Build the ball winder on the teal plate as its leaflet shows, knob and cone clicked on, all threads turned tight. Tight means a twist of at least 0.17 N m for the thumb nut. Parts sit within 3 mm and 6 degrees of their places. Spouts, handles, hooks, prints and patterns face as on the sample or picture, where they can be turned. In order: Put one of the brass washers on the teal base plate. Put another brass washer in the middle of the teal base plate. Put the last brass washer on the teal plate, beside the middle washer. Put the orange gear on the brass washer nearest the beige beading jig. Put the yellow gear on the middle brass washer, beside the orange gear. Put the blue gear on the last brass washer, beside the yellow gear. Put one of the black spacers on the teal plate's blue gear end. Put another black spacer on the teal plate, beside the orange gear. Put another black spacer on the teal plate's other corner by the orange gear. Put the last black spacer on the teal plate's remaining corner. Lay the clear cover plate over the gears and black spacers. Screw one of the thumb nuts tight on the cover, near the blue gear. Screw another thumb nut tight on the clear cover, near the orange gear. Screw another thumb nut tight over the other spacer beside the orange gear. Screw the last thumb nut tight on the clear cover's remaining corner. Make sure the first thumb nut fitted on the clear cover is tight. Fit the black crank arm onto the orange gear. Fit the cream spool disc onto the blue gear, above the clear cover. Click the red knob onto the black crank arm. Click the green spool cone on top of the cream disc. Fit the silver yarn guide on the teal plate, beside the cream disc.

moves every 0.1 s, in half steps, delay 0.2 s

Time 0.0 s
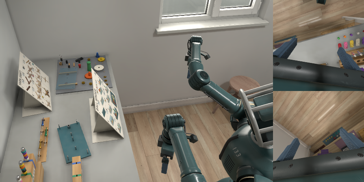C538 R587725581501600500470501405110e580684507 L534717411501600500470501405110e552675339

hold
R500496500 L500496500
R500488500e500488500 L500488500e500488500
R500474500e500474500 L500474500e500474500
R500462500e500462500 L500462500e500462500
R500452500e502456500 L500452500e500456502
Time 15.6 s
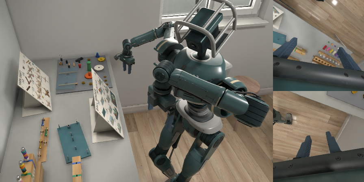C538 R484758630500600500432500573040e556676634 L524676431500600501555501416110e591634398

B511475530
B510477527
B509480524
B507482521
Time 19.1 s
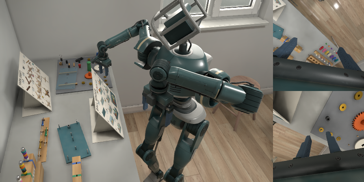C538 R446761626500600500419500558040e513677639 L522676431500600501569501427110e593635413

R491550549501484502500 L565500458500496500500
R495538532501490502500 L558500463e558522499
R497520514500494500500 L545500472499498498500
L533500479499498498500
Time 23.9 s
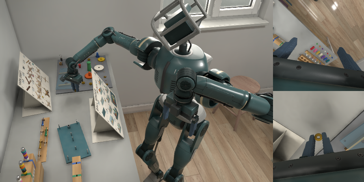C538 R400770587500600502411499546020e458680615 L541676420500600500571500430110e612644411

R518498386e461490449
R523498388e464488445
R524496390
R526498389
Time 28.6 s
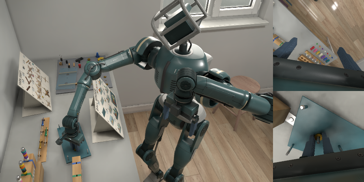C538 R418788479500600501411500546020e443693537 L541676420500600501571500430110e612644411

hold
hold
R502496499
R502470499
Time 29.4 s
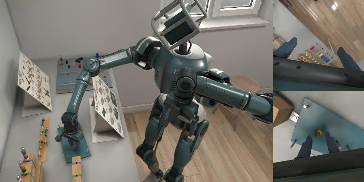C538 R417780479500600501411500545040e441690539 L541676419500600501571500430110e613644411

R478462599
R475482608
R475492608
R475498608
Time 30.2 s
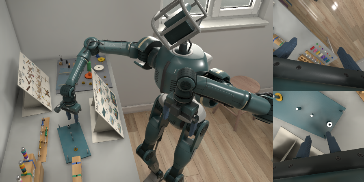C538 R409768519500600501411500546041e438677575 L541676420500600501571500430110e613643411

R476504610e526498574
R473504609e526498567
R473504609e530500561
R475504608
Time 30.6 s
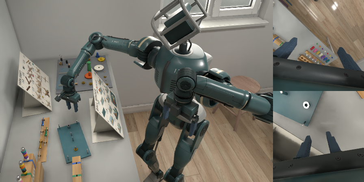C538 R404768542501600501411500545041e443678592 L541676420500600501571500430110e613643411

R477504607
R478504609
R483504612
R491504611
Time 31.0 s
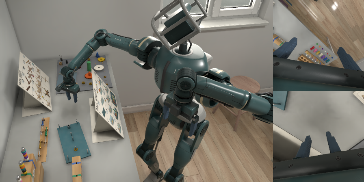C538 R400769565501600501411500545041e450678604 L541676420500600501571500430110e613643411

R502504611
R512504609
R523504609
R534504605e560510550
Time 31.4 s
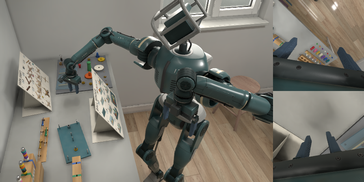C538 R399770588501600501411500545041e457679614 L541676420500600501571500430110e613643411

R544504603e562512551
R554506595e573510549
R562504594e576506546
R566504588e573502540
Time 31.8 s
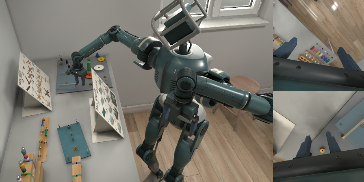C538 R407770610501600501411500546041e469681625 L541676420500600501571500430110e613644411

R570504587e578500536
R570504587e576500531
R570506587e570500525
R570508587e567500519
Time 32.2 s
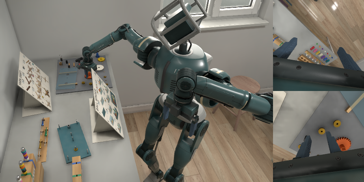C538 R422771629501600501411500545041e485682633 L541676419500600501571500430110e613643411

R569512585e561504515
R564522578
R556532566
R537536546
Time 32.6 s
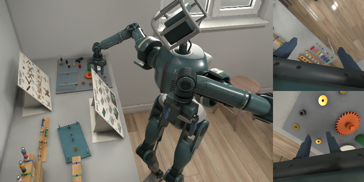C538 R437773646501600501411500545041e499682638 L541676420500600500571500430110e612643411

R518534523
R505522509
hold
hold
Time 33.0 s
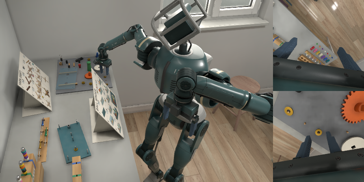C538 R444780655501600501411500545041e504684638 L541676420500600501571500430110e612644411

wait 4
R499500498
hold
hold
R500502500
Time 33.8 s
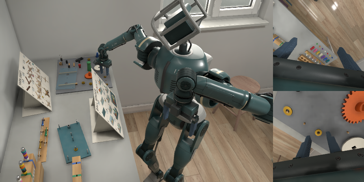C538 R444780655501600501411500546041e503685638 L541676420500600501571500430110e612644411

R501512502
R499522503e497518497
R498528501
R499528498
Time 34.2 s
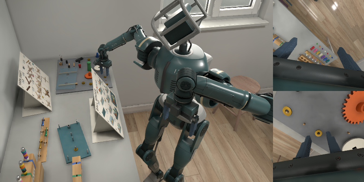C538 R444782655501600501411500545041e503685638 L541676420500600501571500430110e612644411

R500522500
R500516500
hold
hold
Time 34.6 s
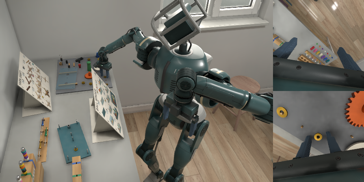C538 R443787655501600501411500545041e501689637 L541676420500600501571500430110e613644411

hold
R500502500500500500460
hold
hold
hold
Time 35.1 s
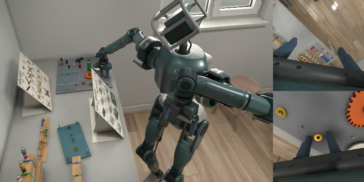C538 R444788655501600501411500545036e501689637 L541676419500600501571500430110e613644411

hold
hold
hold
hold
R500490500
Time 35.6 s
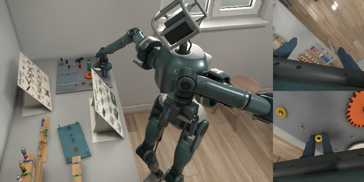C538 R444788655501600501411500545019e501689637 L541676419500600501571500430110e613644411

R497474499
R489448487
R477432473e506464504
R461436449e487470501
R446452431e466484496
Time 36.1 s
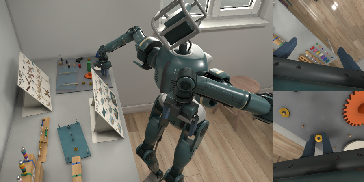C538 R442782654501600501411500546019e502686638 L541676420500600500571500430110e612644411

R434470418e449490490
R431482415e443498486
R428490414e435500480
R431496415e430504475
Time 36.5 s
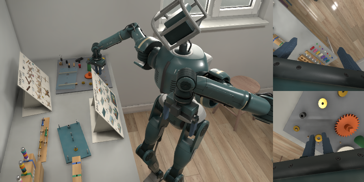C538 R432772641501600501411500546019e497682637 L541676420500600501571500430110e612644411

R431498415e428500470
R433498414e426498464
R436498411e424496459
R439498408e426496453
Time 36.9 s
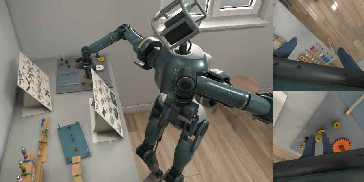C538 R417770623501600501411500546019e482682632 L541676420500600500571500430110e612643411

R446498405
R455498399
R467498397
R476498393
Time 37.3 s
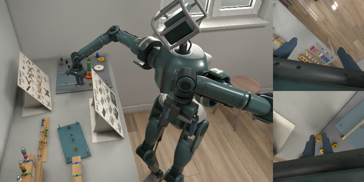C538 R404770604501600501411500546019e466681623 L541676420500600501571500430110e613643411

R486496392
R496496390
R506498393
R514498392
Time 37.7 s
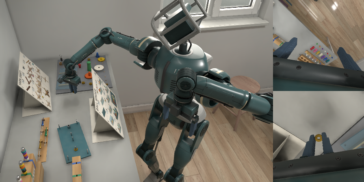C538 R398770582501600501411500546019e455679612 L541676420500600500571500430110e613643411

R518498390
R520498391e466492445
R520498391e466490438
R519496392e468492433
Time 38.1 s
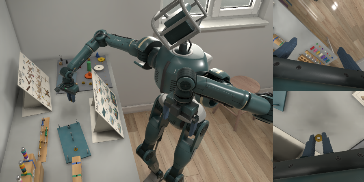C538 R400770559501600501411500546019e448679602 L541676420500600500571500430110e613643411

R521498393e471496430
R521498393
R520498391
R520500391
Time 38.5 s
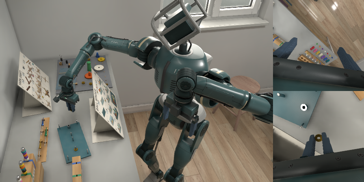C538 R403769536501600501411500546019e441677588 L541676420500600501571500430110e613643411

R521502393
R519506394
R520516400
R517524412
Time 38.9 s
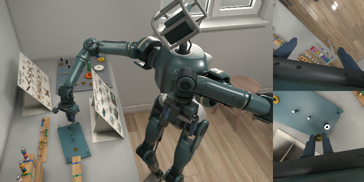C538 R407769513501600501411500546019e437678571 L541676420500600500571500430110e613643411

R512532442
R505532468
R500522489
hold
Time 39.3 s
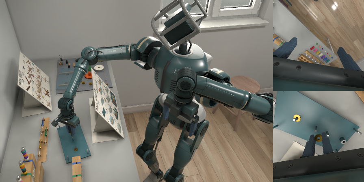C538 R411774496501600501411500546019e437682554 L541676419500600501571500430110e613643411

R500500500
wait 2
R500504500
R499510498
R499512496
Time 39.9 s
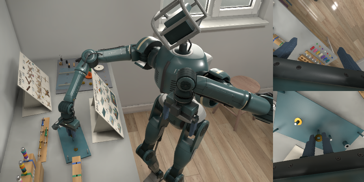C538 R411777494500600501411500546019e438684552 L541676420500600501571500430110e613643411

R499512496
R500512500
R500512500
R500510500
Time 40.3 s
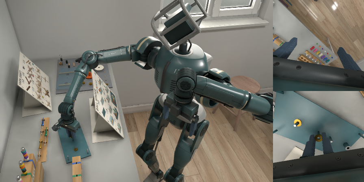C538 R410779494500600501411500545019e438686551 L541676420500600501571500430110e613643411

R500510500
R500512500
R500512500
R500512500
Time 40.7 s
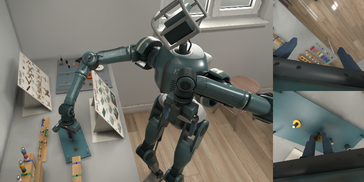C538 R411781494500600501411500545019e438687551 L541676420500600501571500430110e613643411

R500510500
R500510500e501498491
R500510500e501498491
R500510500e501504497
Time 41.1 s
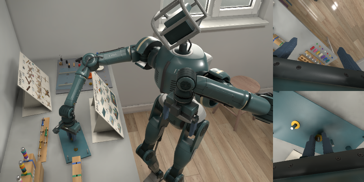C538 R411784494500600501411500545019e439689550 L541676420500600501571500430110e613643411

R500512500
R500512500
R500512500
R500510500
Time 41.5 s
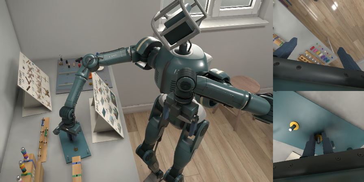C538 R411786494500600501411500545019e439689549 L541676420500600501571500430110e612644411

hold
hold
R500502500500500500511
hold
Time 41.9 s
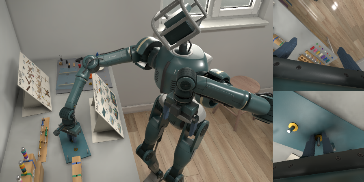C538 R411787494500600501411500545019e439690548 L541676420500600500571500430110e612644411

hold
hold
R502500499
R502488499
R500472500
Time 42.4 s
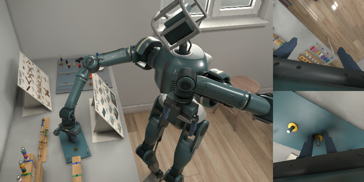C538 R410787494500600501411500545030e439690548 L541676420500600501571500430110e612644411

R498458501
R498448505500500500511
R495440532
R492436563500498500500
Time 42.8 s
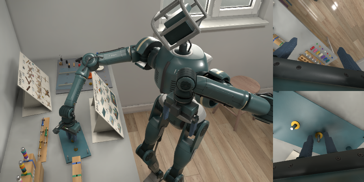C538 R411783494500600501411500545030e438687550 L541676420500600501571500430110e612644411

R488452592500496500500
R487472606
R486490613502496499500
R486496613e514490591
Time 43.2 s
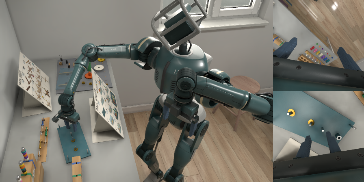C538 R409771505500600500410500544041e437679564 L541676420500600501571500430110e612644411

R486502615500496500500e519494589
R484502613500496500500e525498587
R486504615
R486504613499498498500
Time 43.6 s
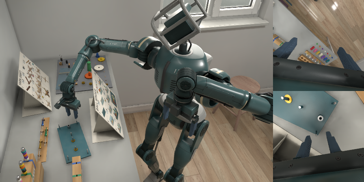C538 R407769529500600501409500542041e440677584 L541676420500600501571500430110e613643411

R486504613500496500500
R486504613
R486502615502496499500
R486502615
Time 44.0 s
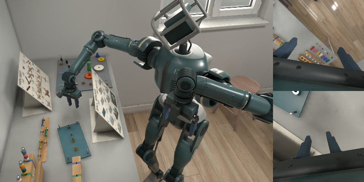C538 R404770553500600500408500540041e447678601 L541676420500600501571500430110e613643411

R486504615500496500500
R488504614
R494504614500496500500
R504504612
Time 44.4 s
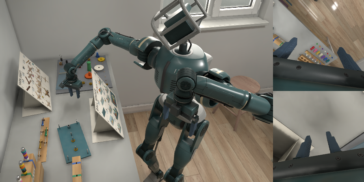C538 R402770577501600501407500537041e456679612 L541676420500600501571500430110e613643411

R523504609500496500500
R540504605
R560502595500496500500e574504553
R575502583e585504553
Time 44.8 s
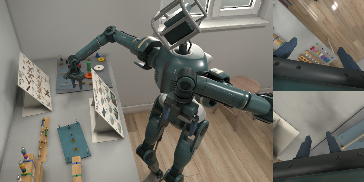C538 R403771600501600500406501535041e465680621 L541676420500600501571500430110e613643411

R589504569502496499500
R598504554
R604506548500498500500e598488537
R605510543500496500500e592492529
